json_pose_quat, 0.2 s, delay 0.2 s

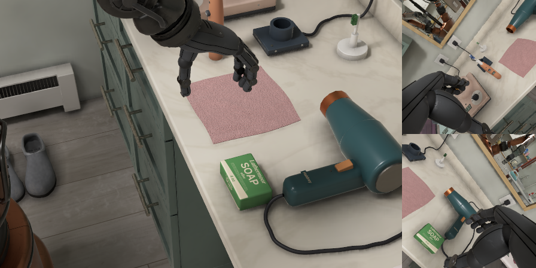R 507 -317 1050, 0 0 -100, 100 0 0, 63, tips 13 1 105, 18 76 106, 3 78 105, -11 78 102. L 424 64 1111, 0 0 -100, -100 0 0, 81, tips 13 10 103, 18 -89 104, 3 -89 105, -11 -90 102. Camera 283 -931 1587, 23 68 -70, 94 -33 -1
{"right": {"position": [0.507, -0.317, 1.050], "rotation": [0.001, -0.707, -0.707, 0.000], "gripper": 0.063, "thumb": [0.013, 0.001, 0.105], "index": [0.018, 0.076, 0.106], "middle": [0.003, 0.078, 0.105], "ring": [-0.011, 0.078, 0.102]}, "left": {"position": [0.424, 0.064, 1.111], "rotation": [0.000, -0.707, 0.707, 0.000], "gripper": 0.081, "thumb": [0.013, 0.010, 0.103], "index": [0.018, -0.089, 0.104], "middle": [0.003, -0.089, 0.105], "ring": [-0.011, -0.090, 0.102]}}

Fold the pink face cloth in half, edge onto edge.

{"right": {"position": [0.558, -0.259, 1.016], "rotation": [0.001, -0.704, -0.710, 0.000], "gripper": 0.031, "thumb": [0.013, 0.019, 0.105], "index": [0.018, 0.063, 0.106], "middle": [0.003, 0.060, 0.105], "ring": [-0.010, 0.059, 0.102]}, "left": {"position": [0.425, 0.064, 1.111]}}
